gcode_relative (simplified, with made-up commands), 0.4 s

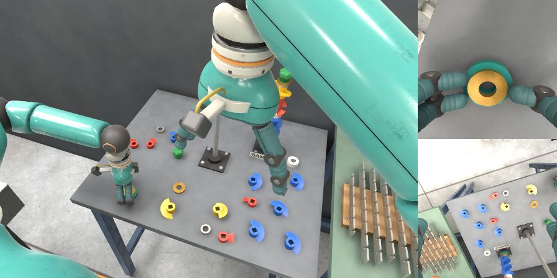R 354 -113 470, 0 0 -100, 0 100 0, 126, tips 0 -75 146, 12 74 147, -12 74 147. L 412 239 12, -2 2 -100, 76 65 0, 39, tips 0 29 130, 12 -27 131, -12 -27 130. Base. Camera 131 -217 763, 59 36 -72, 55 -83 3

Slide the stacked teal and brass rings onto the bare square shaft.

T2 G91 G1 X0.0 Y0.0 Z2.5 A0.0 B0.0 C0.0 S44.8
T2 M100 (thumb) 0.0 2.8 1.5
T2 M100 (index) 0.0 -3.1 2.1
T2 M100 (middle) 0.0 -3.5 2.1
